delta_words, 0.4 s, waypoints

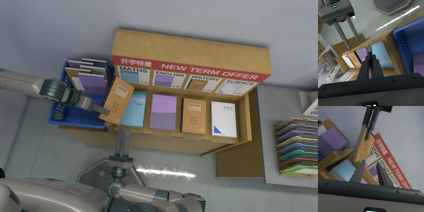R -84 937 204, 8 -10 99, 67 -73 -13, 40. L -174 894 285, 58 81 -4, -74 55 39, 12. Base. Camera 1248, 8 94 34, 100 -9 0

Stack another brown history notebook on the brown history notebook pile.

R left 3 up 10 near 1 tipaway 3 tipleft 5 L right 67 up 6 near 15 tipnear 5 ccw 14 tipright 7 close 12
